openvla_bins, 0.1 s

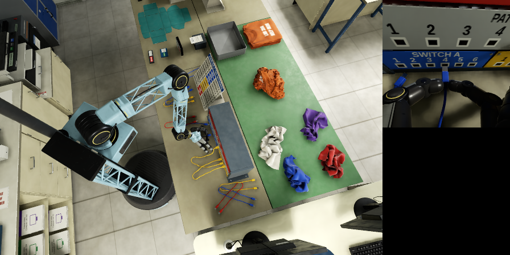R 130 65 1702, 80 9 60, 18 91 -38, 6, tips 0 -17 158, 30 129 152, 0 13 160, -30 126 155. Camera 1659, -5 -37 -93

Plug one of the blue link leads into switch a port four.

127 129 128 126 122 132 0 128 128 128 128 128 128 128 128 128 128 128 128
